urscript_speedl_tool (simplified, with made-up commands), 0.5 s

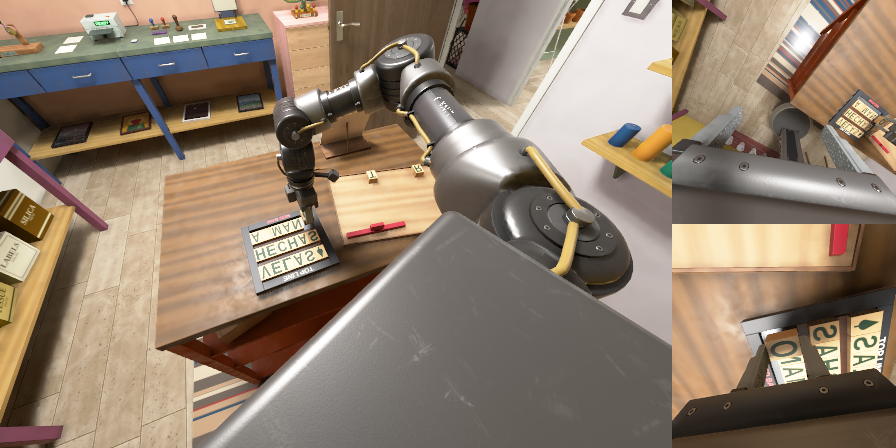R -92 562 478, -1 100 0, 39 1 -92, 42. L -549 176 166, 0 100 1, 73 0 69, 110. Base. Head -43 53. Camera 1490, -1 79 61, 100 1 0

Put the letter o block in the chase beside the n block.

right: speedl(in_tool([-0.006, -0.001, 0.023, 0.00, 0.00, 0.00]), a=5)
right: rq_move(177)
left: speedl(in_tool([0.000, 0.000, 0.000, 0.00, 0.00, 0.00]), a=5)
left: rq_move(0)
set_base([0.000, 0.000, 0.000])
set_head([0.00, 0.00])
